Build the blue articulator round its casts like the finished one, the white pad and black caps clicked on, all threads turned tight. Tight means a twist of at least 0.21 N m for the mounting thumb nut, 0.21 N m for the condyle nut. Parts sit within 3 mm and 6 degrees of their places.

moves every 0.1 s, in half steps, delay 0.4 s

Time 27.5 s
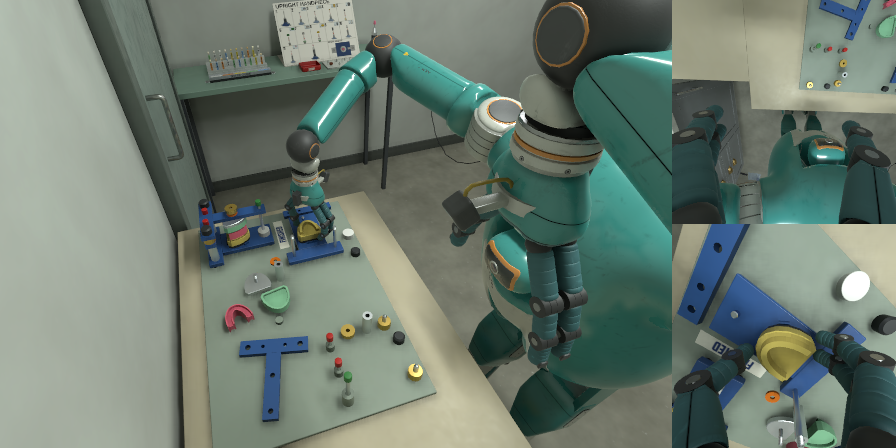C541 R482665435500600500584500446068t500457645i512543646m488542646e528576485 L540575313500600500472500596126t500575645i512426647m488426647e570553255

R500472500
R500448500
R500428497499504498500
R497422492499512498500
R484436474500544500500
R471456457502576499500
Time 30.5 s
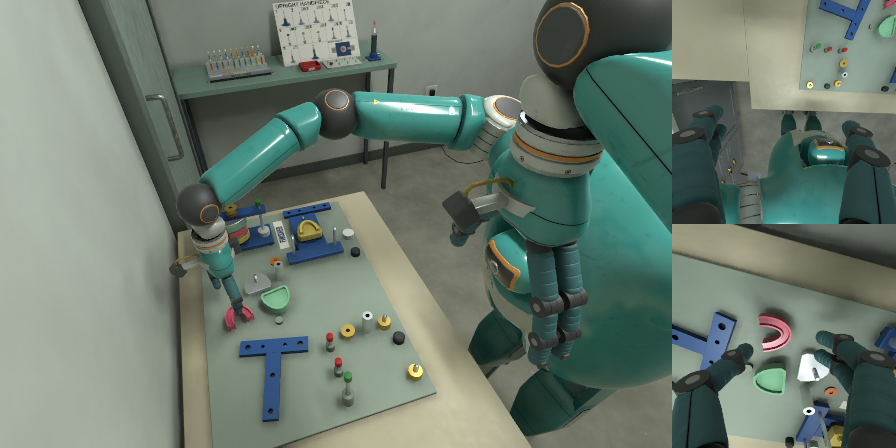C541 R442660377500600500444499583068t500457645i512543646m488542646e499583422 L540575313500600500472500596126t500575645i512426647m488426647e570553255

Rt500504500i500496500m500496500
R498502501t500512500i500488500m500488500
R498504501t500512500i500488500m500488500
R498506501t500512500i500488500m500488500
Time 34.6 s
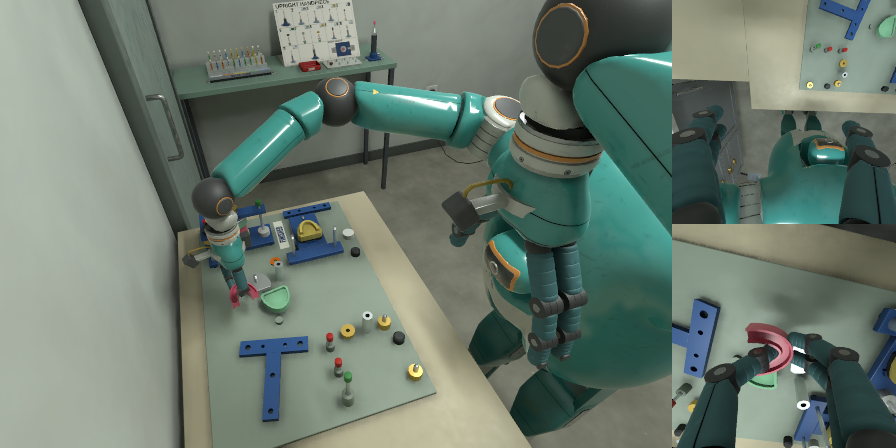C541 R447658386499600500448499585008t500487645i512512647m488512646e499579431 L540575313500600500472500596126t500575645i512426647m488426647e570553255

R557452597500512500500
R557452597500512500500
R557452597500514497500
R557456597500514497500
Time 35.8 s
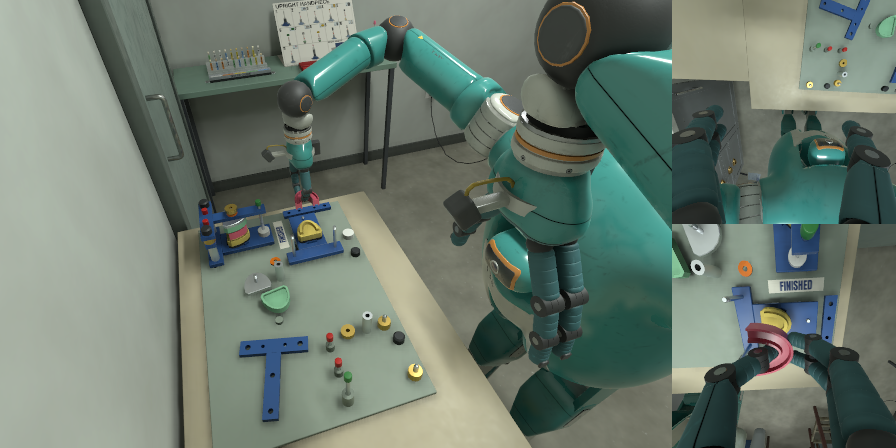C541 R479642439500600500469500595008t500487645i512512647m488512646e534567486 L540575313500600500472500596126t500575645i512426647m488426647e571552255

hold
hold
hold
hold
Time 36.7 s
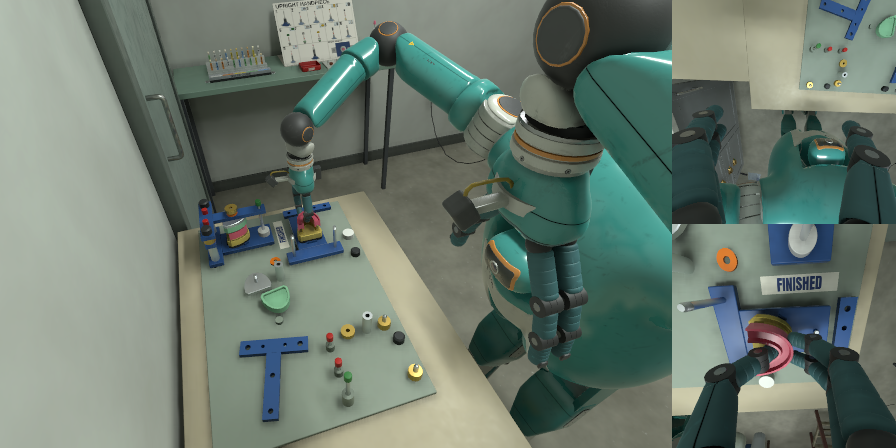C541 R479657439500600500470500595008t500487645i512512647m488512646e531569484 L540575313500600500472500596126t500575645i512426647m488426647e571552255

hold
R500500500
hold
Rt500509497i500492497m500493498
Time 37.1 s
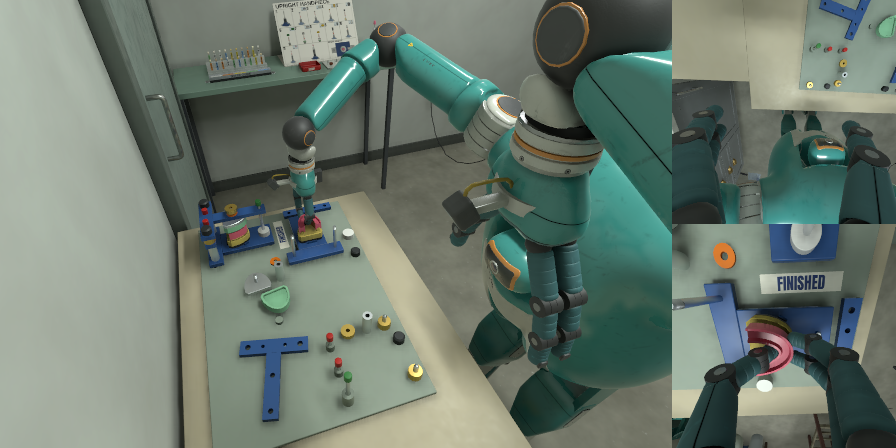C541 R480660439500600499468501595008t500487645i512512647m488512646e531570485 L540575313500600500472500596126t500575645i512426647m488426647e571552255

Rt500503499i500497499m500498499
Rt500499500i500501500m500501500
Rt500498500i500502500m500502500
Rt500497500i500503500m500503500
Rt500497500i500503500m500503500
Ri500503500m500503500
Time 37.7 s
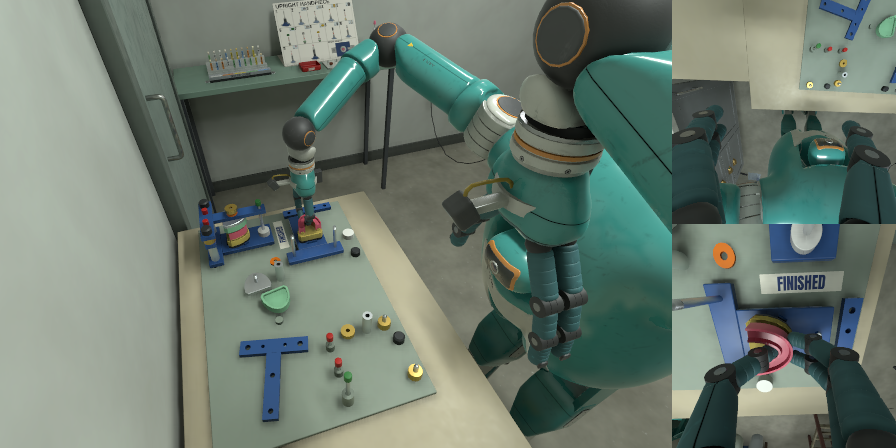C541 R480660439500600499468501595009t500486645i512512647m488512646e530570484 L540575313500600500472500596126t500575645i512426647m488426647e571552255

hold
Ri500503500m500502500
R500498500i500502500
R500494500
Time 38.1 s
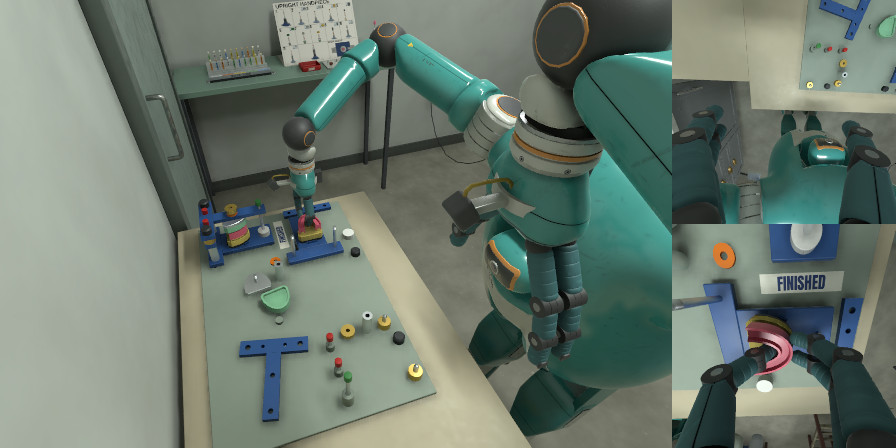C541 R480660439500600499468501595016t500482645i512515647m488515646e530570484 L540575313500600500472500596126t500575645i512426647m488426647e571552255

R502474499500498500500t500499500
R509458499500494500500
R538456498502478499500
R568466495502458499500
R596486493500442500500
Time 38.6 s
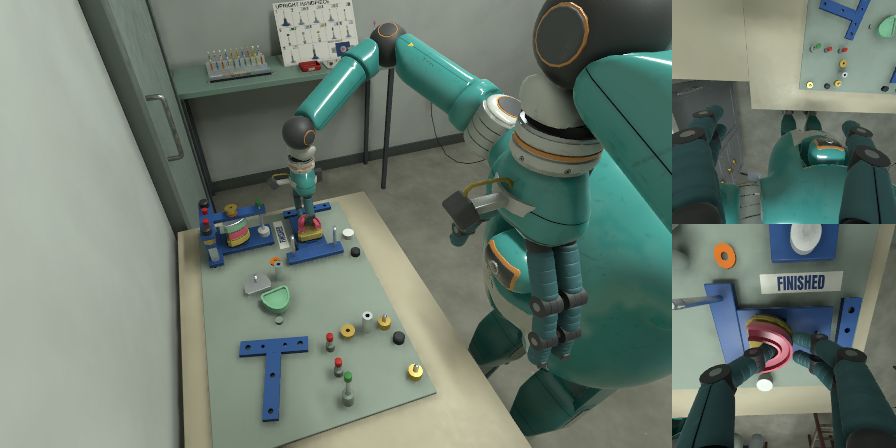C541 R480659439500600499468501595018t500482645i512518647m488517646e531570485 L540575313500600500472500596126t500575645i512426647m488426647e571552255

R605508491500436500500
R586538493500448497500
R555562495499464498500
R528570497499482498500
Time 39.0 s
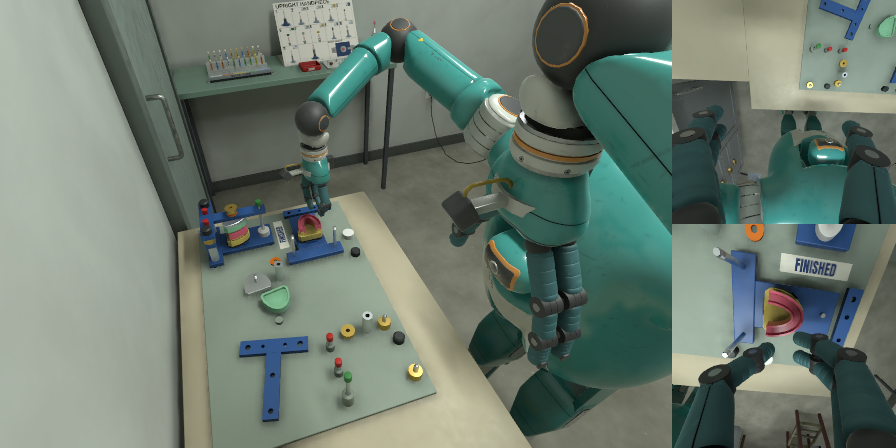C541 R490650438500600499448501586019t500481645i512518647m488517646e537569489 L540575313500600500472500596126t500575645i512426647m488426647e571552255

R509562499
R502536499
R500512500500500500500
hold
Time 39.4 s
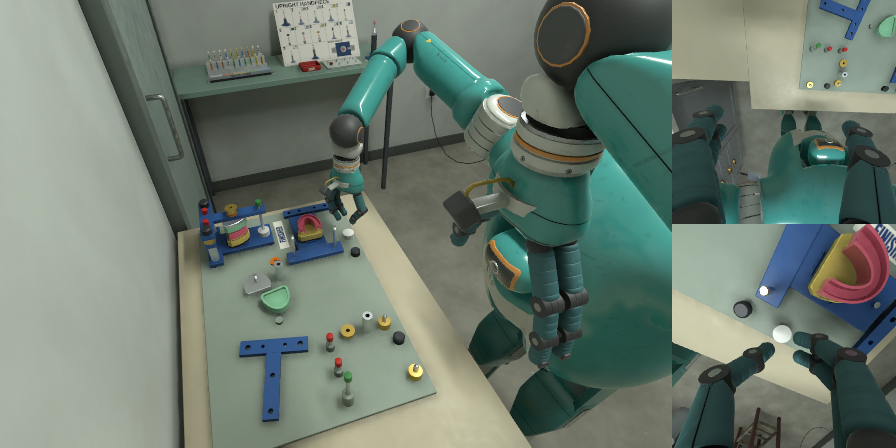C541 R506660436500600499422501563019t500481645i512518647m488517646e545571494 L540575313500600500472500596126t500575645i512426647m488426647e571552255

hold
Rt500496500i500504500m500505500
Rt500492500i500508500m500509500
Rt500492500
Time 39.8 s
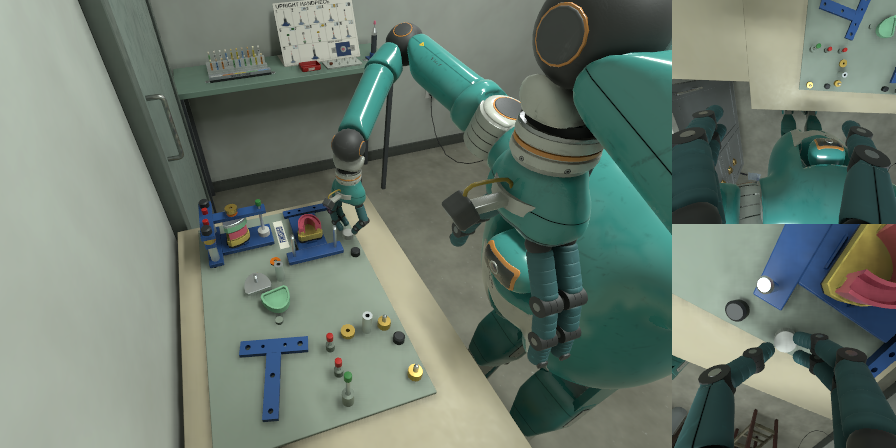C541 R507666436501600499422501562019t500481645i512518647m488517646e541572493 L540575313500600500472500596126t500575645i512426647m488426647e570552255

hold
hold
hold
R500502500
R498518501
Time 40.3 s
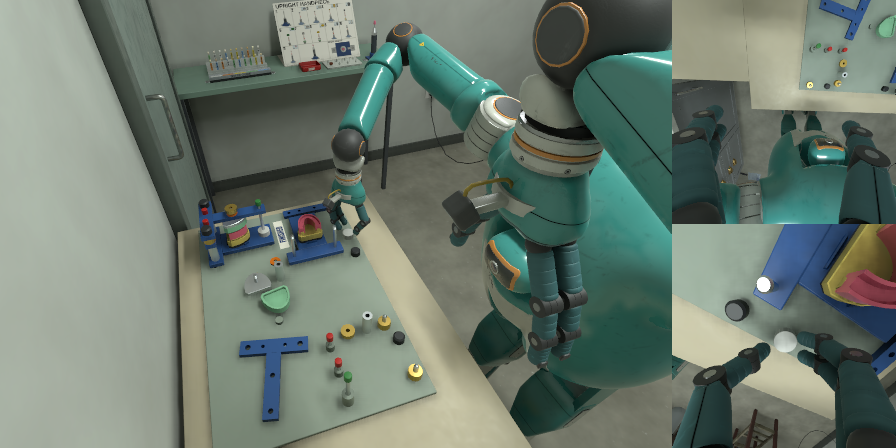C541 R507666436501600499422501562032t500475645i512524647m488524646e541572492 L540575313500600500472500596126t500575645i512426647m488426647e571552255

R497532500
R499526498
hold
hold
hold
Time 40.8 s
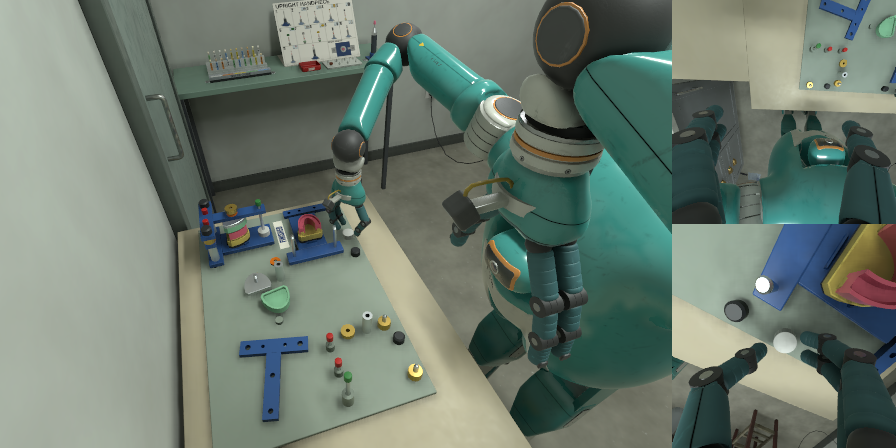C541 R507667436501600499422501562036t500473645i512526647m488526646e541572492 L540575313500600500472500596126t500575645i512426647m488426647e571552255

Rt500505500i500494499m500495500
hold
Ri500494500
Rt500505500i500495500m500495500
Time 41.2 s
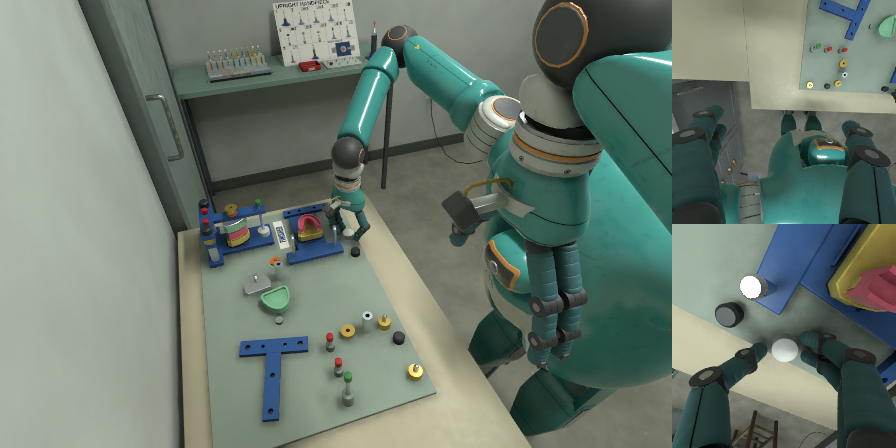C541 R507671436501600499422501562036t500473645i512526647m488526646e539573491 L540575313500600500472500596126t500575645i512426647m488426647e570552255

Rt500505500i500496500m500495500
Rt500502500i500495500m500495500
Rt500502499i500498499m500499499
Rt500506497i500495498m500496498
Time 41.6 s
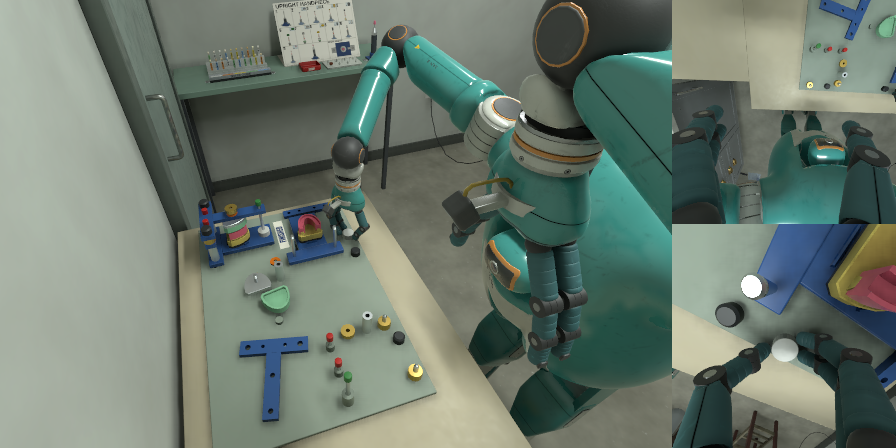C541 R507671436501600499422501562027t500477645i512521646m488522646e539573491 L540575313500600500472500596126t500575645i512426647m488426647e571552255

Rt500511496i500493497m500494497
Rt500511496m500493497
R500486500i500493498m500493498
R501460502
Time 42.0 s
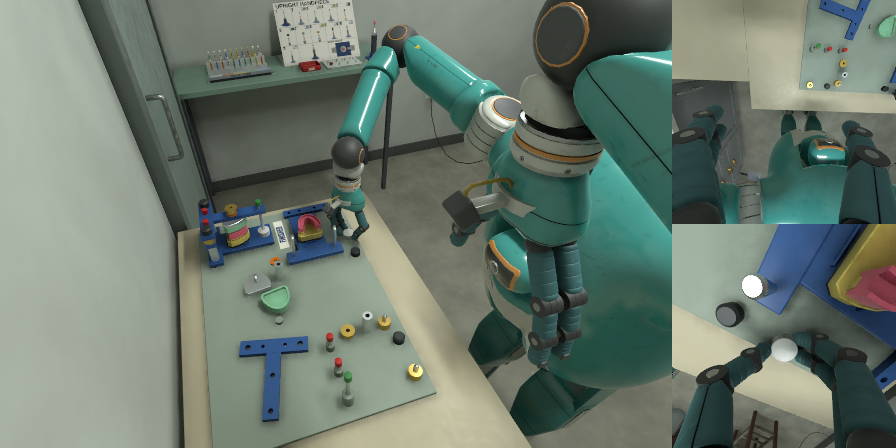C541 R507670436501600499422501562024t500478646i512518647m488520647e539573491 L540575313500600500472500596126t500575645i512426647m488426647e571552255

R495434503
R484420509500498500500m500492498
R458426520500494500500
R423444533500488500500
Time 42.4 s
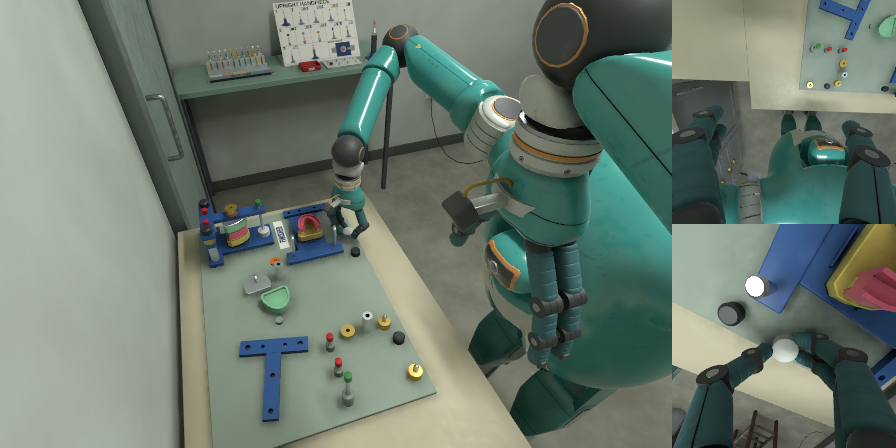C541 R507668436501600499422501562022t500480645i512518646m488520646e539573492 L540575313500600500472500596126t500575645i512426647m488426647e571552255

R398464543502486499500
R390476549502486499500e463488475
R405502543500486500500
R434540528500490503500
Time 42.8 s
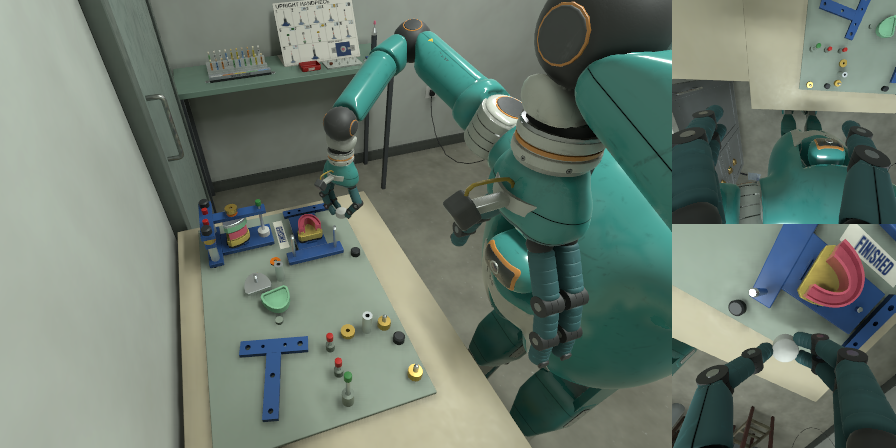C541 R500653439500600499420501560022t500480645i512518646m488519646e546571494 L540575313500600500472500596126t500575645i512426647m488426647e571552255

R464570516
R486570505501498502500
R498550501
R502524499
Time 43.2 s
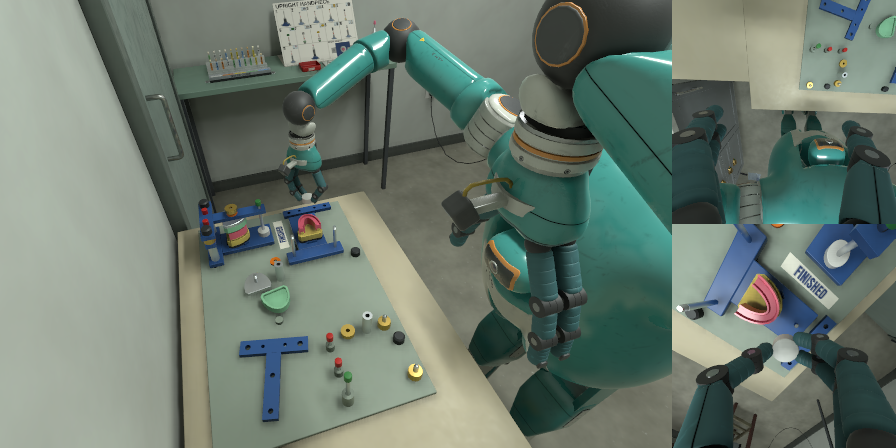C541 R479651449501600499414501551022t500480645i512518646m488520646e538569490 L540575313500600500472500596126t500575645i512426647m488426647e571552255

hold
R500500500
hold
R500504500
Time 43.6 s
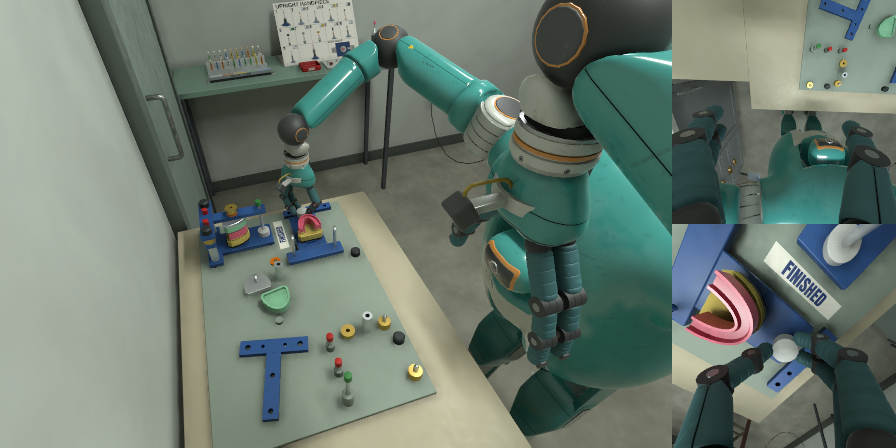C541 R476663450500600500413500550022t500480645i512518646m488519646e532572486 L540575313500600500472500596126t500575645i512426647m488426647e571552255

R500508500
R499514498
R500516500
R500512500
hold
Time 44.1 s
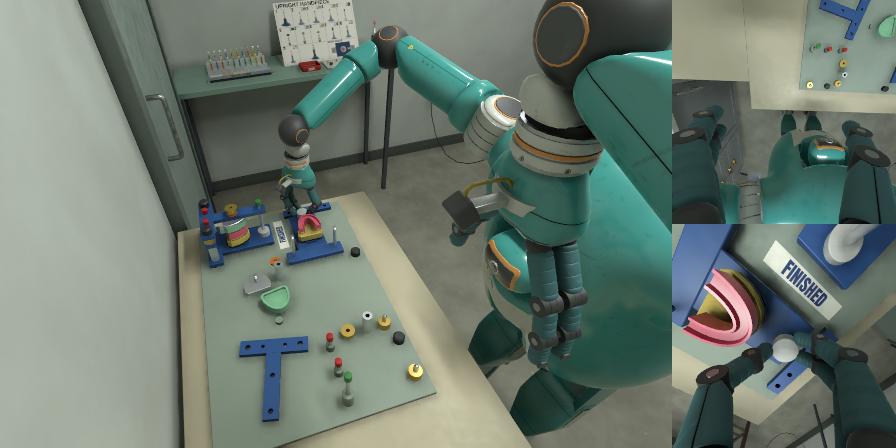C541 R476664450500600499414500550022t500480645i512518646m488519646e532572486 L540575313500600500472500596126t500575645i512426647m488426647e571552255

hold
Rt500507498i500494498m500494498
Rt500502499i500498499m500498499
Rt500499500i500501500m500501500
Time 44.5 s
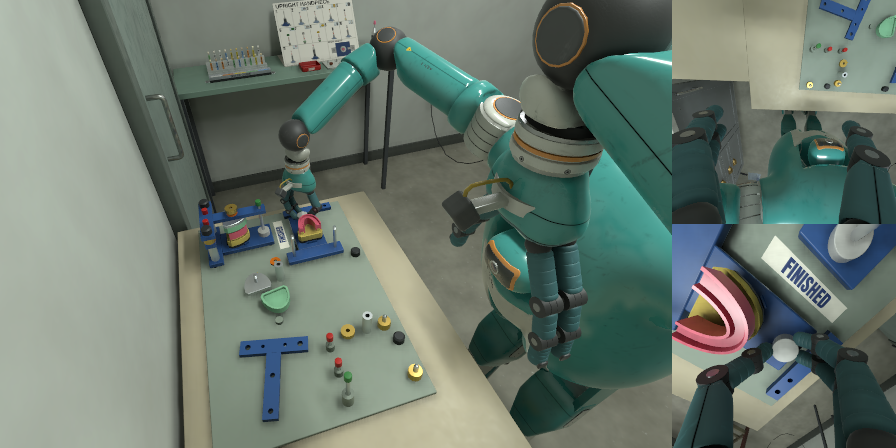C541 R476667450500600499414500550021t500480645i512518646m488519646e531573486 L540575313500600500472500596126t500575645i512426647m488426647e571552255

Rt500498500i500502500m500502500
Rt500497500i500504500m500504500
hold
Rt500498500
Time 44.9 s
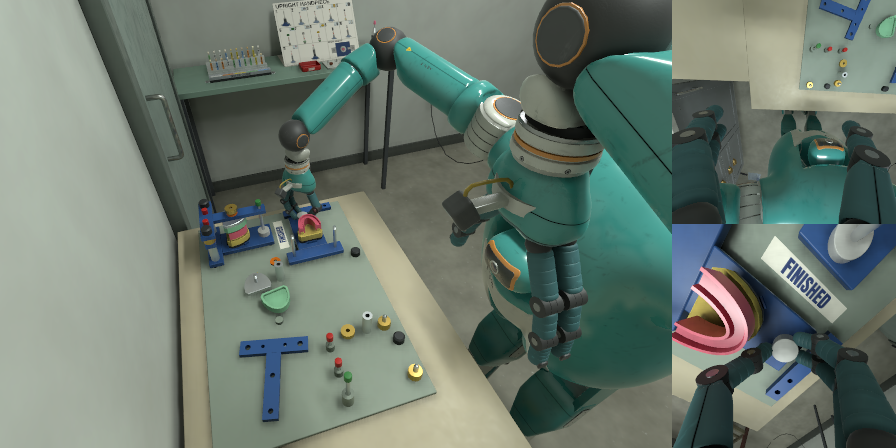C541 R476667450500600500414500550023t500479645i512518646m488520646e531572486 L540575313500600500472500596126t500575645i512426647m488426647e571552255

Ri500503500
Rt500499500m500501500
R500498500i500502500
R500494500
R495482503t500499500
R486474508
R474484516
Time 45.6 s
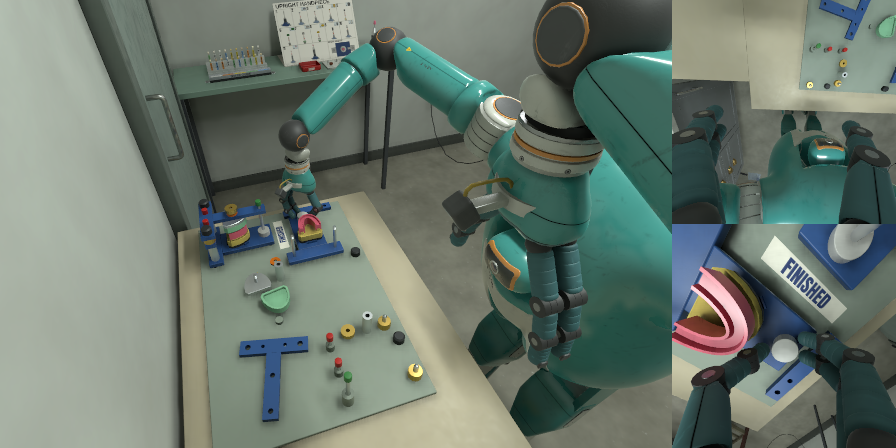C541 R476667450500600499414500550031t500475645i512524646m488524646e531573486 L540575313500600500472500596126t500575645i512426647m488426647e571552255

R470500519
R479514515
R492520506
R498526501e489502491
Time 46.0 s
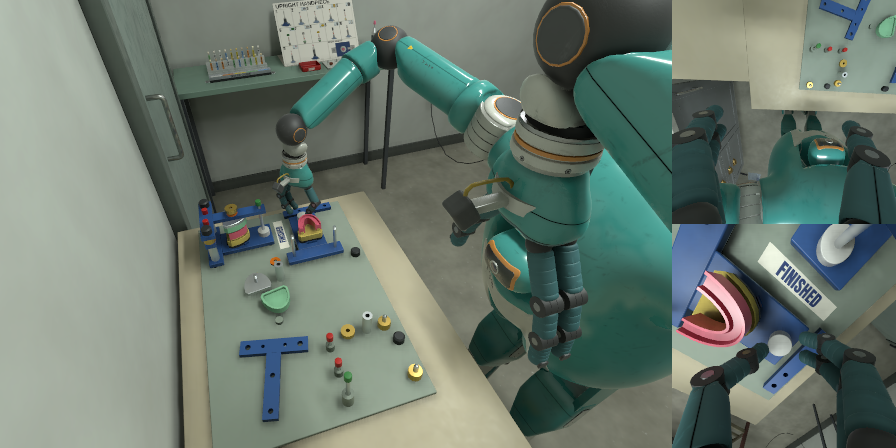C541 R474663451500600499414500550033t500474645i512524646m488524646e532572486 L540575313500600500472500596126t500575645i512426647m488426647e571552255

R500532500t500500501
R500532503t500499502
Rt500498503
Rt500497504
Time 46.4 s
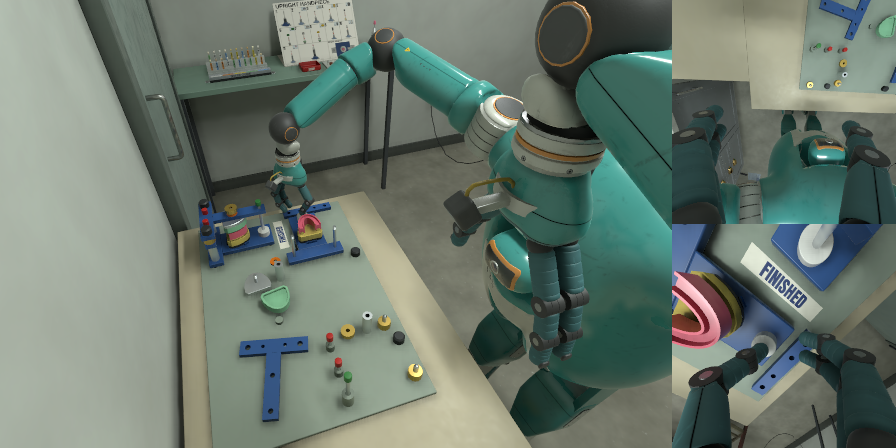C541 R470664453500600499413501550033t500475644i512524646m488524646e530573485 L540575313500600500472500596126t500575645i512426647m488426647e571552255

hold
R496526505t500496504
R496514505t500495504
R500500503t500495504
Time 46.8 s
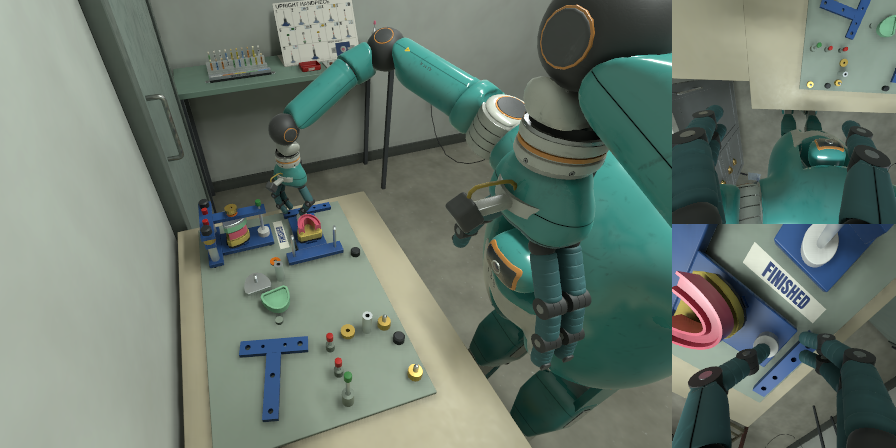C541 R471665453501600498413502550031t500476643i512524646m488524646e529572484 L540575313500600500472500596126t500575645i512426647m488426647e571552255

R510492497
R522490489
R528496485
R527506486t500501498
R516520491t500502498
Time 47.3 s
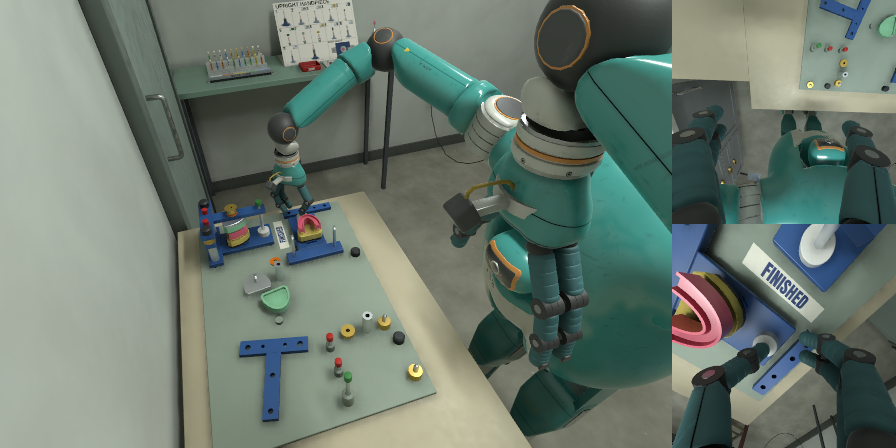C541 R470664453501600499413502550032t500475646i512524646m488524646e529572484 L540575313500600500472500596126t500575645i512426647m488426647e570553255

R505528497
R500520500
hold
hold
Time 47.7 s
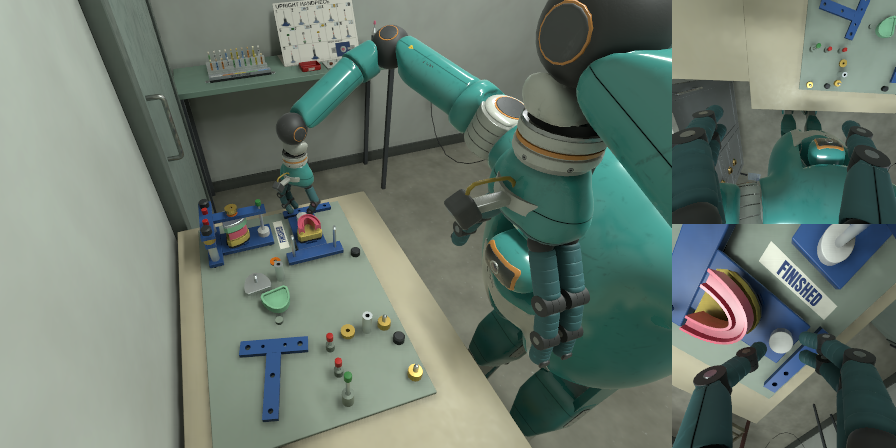C541 R475663450500600500414500550035t500472647i512524646m488524646e532572486 L540575313500600500472500596126t500575645i512426647m488426647e571552255

hold
Rt500505499i500496500m500497500
Rt500506499m500496500
Rt500506500i500496500
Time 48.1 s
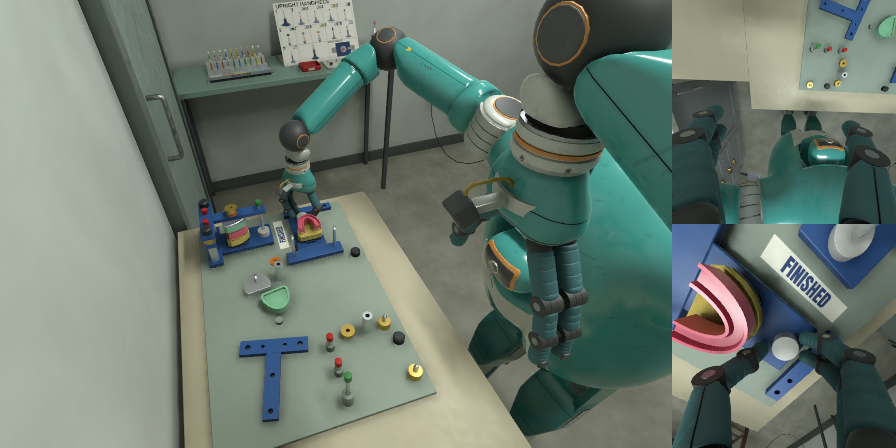C541 R476667450500600499414500550033t500474646i512524646m488524646e531572486 L540575313500600500472500596126t500575645i512426647m488426647e571552255

Rt500504500i500496500m500496500
Rt500499500i500495500m500496500
Ri500501500m500496500
Rt500503499i500498499m500499500
Rt500509497i500495498m500496498
Rt500513496i500491497m500493497
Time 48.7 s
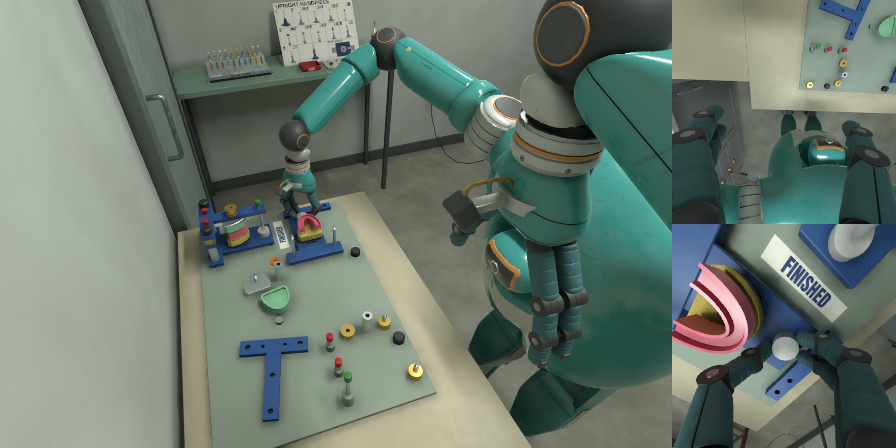C541 R476667450500600499414500550024t500479646i512521647m488520646e531572486 L540575313500600500472500596126t500575645i512426647m488426647e571552255

Rt500510497i500493498m500494498
Rt500508498
R499498498i500493498
R499496498
R499494498
R499492498t500509497m500493498
Rt500510496i500491497
Rt500512495m500491497
Ri500490497
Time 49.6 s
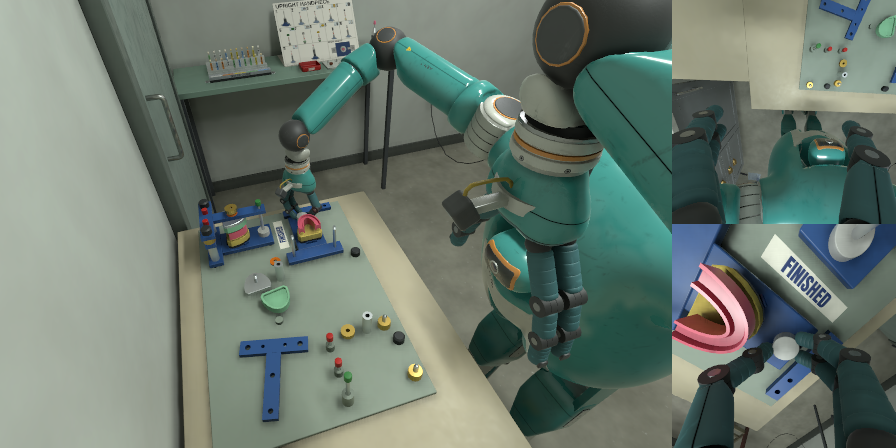C541 R476667450500600500414500550022t500480645i512520646m488519646e531572486 L540575313500600500472500596126t500575645i512426647m488426647e571552255

Rt500513495
R497498500t500509497i500492498m500493498
R499500498t500503499i500497499m500498499
R499504498t500499500i500501500m500501500
Rt500498500i500502500m500502500
R502492499t500497500i500504500m500503500
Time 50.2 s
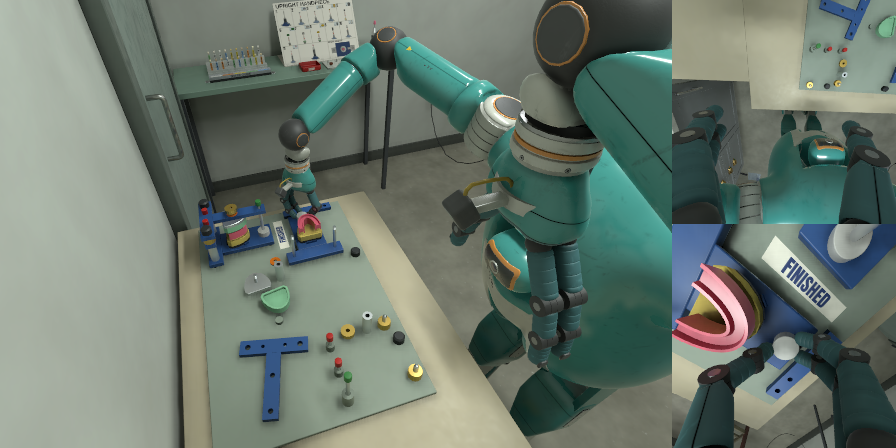C541 R476666450500600499414500550021t500481645i512520646m488519646e531572486 L540575313500600500472500596126t500575645i512426647m488426647e571552255

R503470500t500497500m500503500
R502448499m500503500
R497430482t500498500m500502500
R491424457t500498500
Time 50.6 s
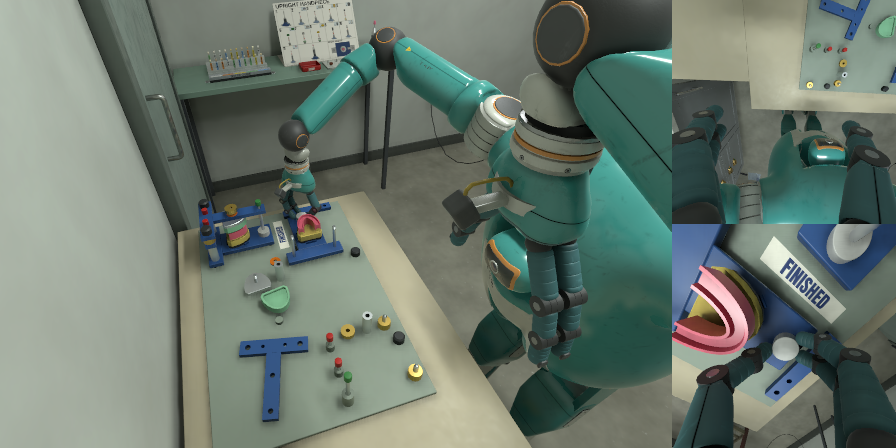C541 R476667450500600499414500550025t500479645i512521647m488521646e531572486 L540575313500600500472500596126t500575645i512426647m488426647e571552255

R484442423m500501500e467476464
R480462396
R475472383502498499500
R474476381
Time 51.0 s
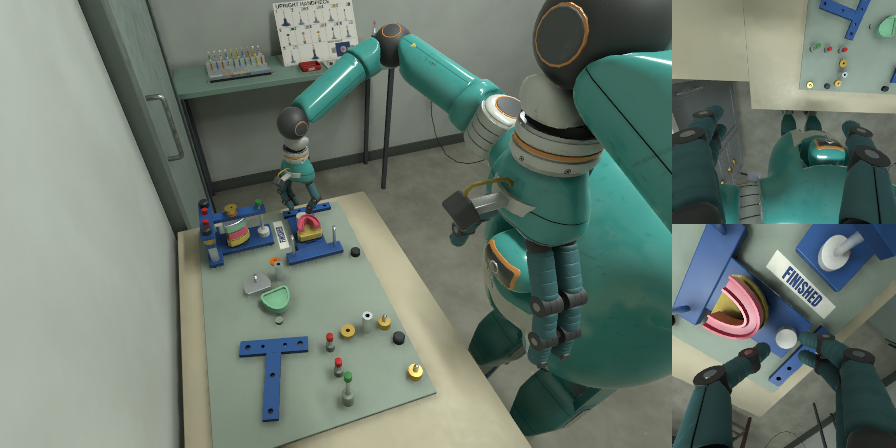C541 R475657448500600499414500550031t500476645i512524647m488524646e533571487 L540575313500600500472500596126t500575645i512426647m488426647e571552255

R475478380e442484419
R477484386498498501500e449486418
R482516410e457500430
R488552439
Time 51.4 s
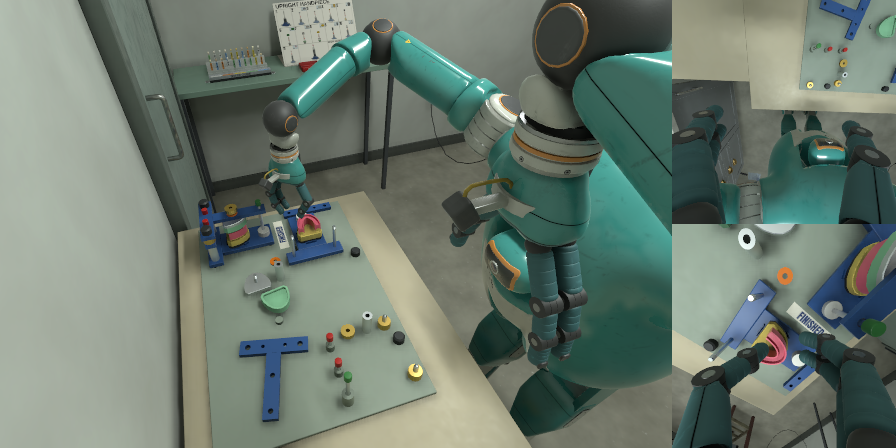C541 R471647429500600500413500550033t500474645i512524647m488525646e524566477 L540575313500600500472500596126t500575645i512426647m488426647e570552255

R493568470
R496558491
R501538502
hold
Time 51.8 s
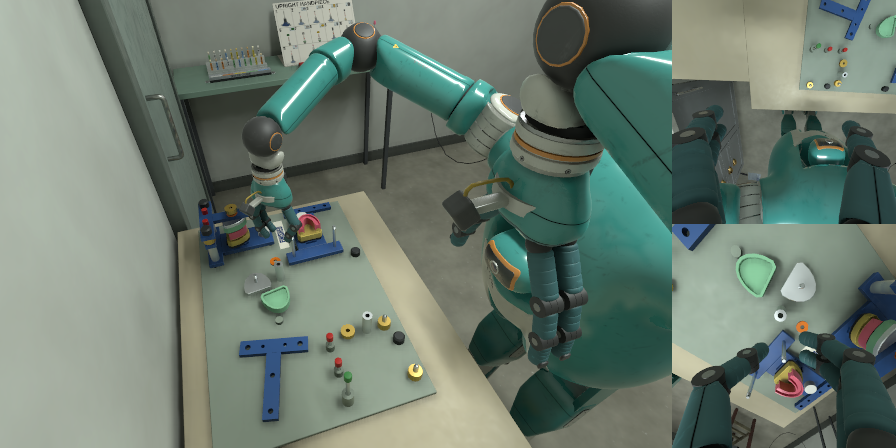C541 R466645405500600500413500549033t500474645i512524647m488525646e512564460 L540575313500600500472500596126t500575645i512426647m488426647e570553255

R500500500
hold
R500502500t500504500i500496500m500496500
R500512500t500503499i500498499m500498499
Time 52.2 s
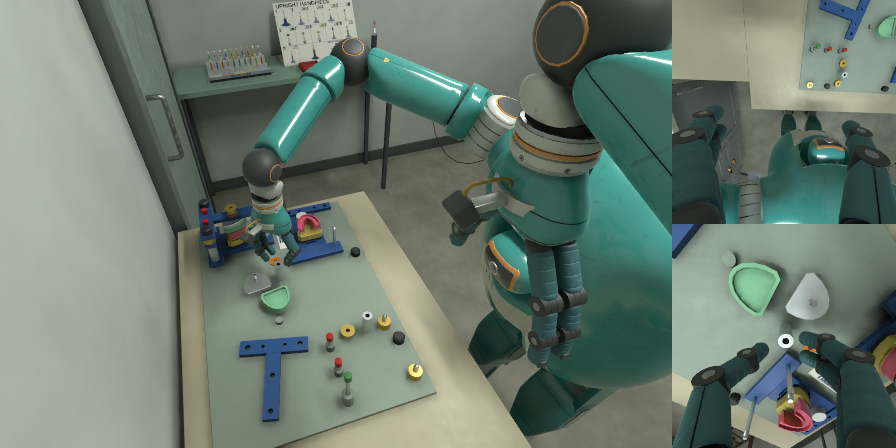C541 R465657402500600500413500549033t500474645i512524647m488525646e508569455 L540575313500600500472500596126t500575645i512426647m488426647e570553255

R499524498499500498500t500503500i500497500m500497500
R497530500t500503499i500498499
R500528500t500506498i500495499m500495499
R500518500t500501500i500499500m500499500
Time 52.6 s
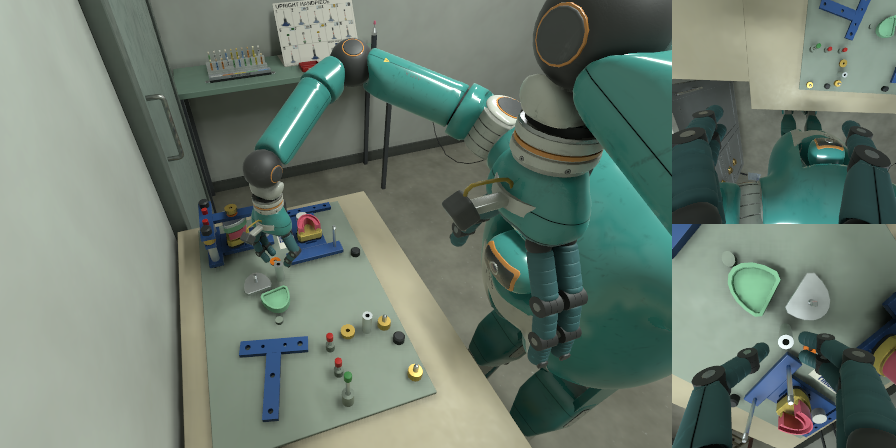C541 R465657402499600500413500549030t500476645i512523647m488523646e508569456 L540575313500600500472500596126t500575645i512426647m488426647e570553255

Rt500504499i500497499m500497499
Rt500497502i500502501m500501501
hold
Rt500501501i500498501m500498501
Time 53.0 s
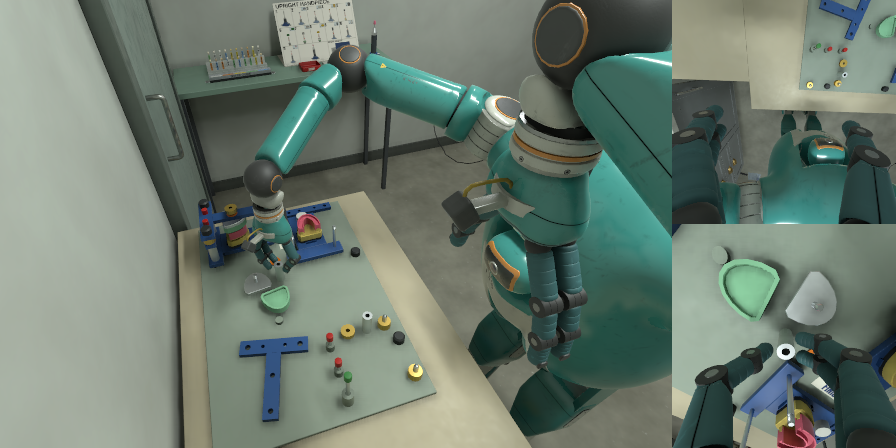C541 R465663402500600499413501549022t500481644i512520646m488520646e507572455 L540575313500600500472500596126t500575645i512426647m488426647e570553255

Rt500505500i500496500m500496500
Rm500495500
Rt500505500i500495500m500495500
Rt500505500i500496500m500495500
Rt500505500i500496500m500495500
Rt500499500i500495500m500500499
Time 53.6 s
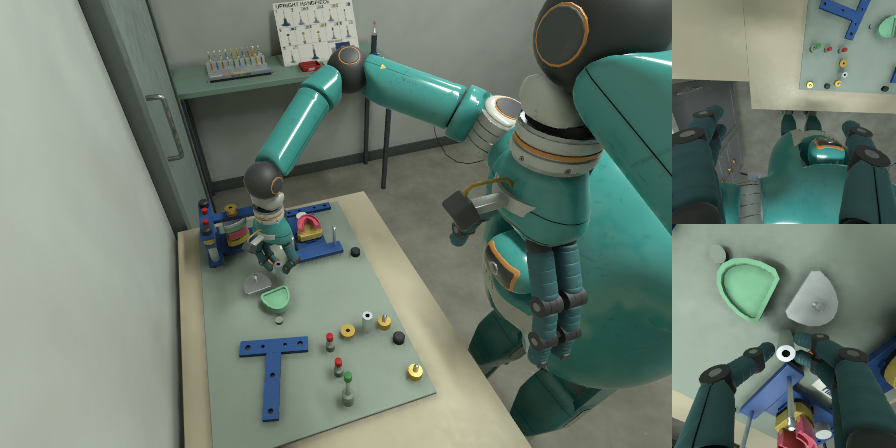C541 R465663402500600499413500549018t500482645i512518646m488518647e507573455 L540575313500600500472500596126t500575645i512426647m488426647e570553255

Rt500503499i500499500m500497499
Rt500507497i500496499m500494498
Rt500512495i500495497m500492497
R501496502t500509497i500495498m500493498
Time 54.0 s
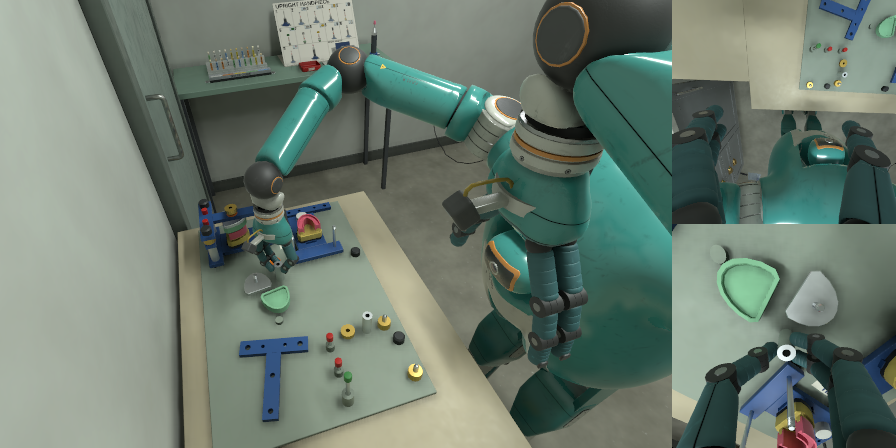C541 R465663401500600499413500549012t500486646i512514647m488515647e507573455 L540575313500600500472500596126t500575645i512426647m488426647e570553255

R502476503t500508497
R503450508e513474511
R512422523500502500500i500494498e526458526
R521402536500506500500
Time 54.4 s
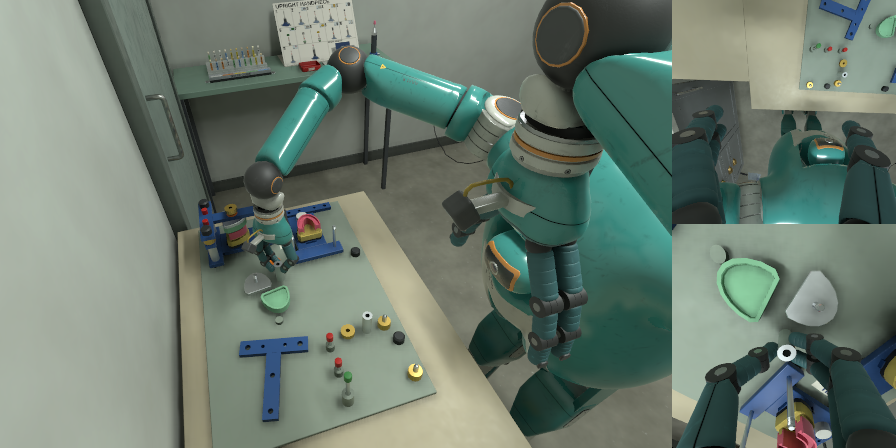C541 R465663402500600499413500549010t500487645i512513647m488514647e507573455 L540575313500600500472500596126t500575645i512426647m488426647e570553255

R525392546502506499500
R527396547502506499500t500509497m500492497
R523436543t500510496i500493497m500491497
R519486533500504500500t500511496i500492497m500490497
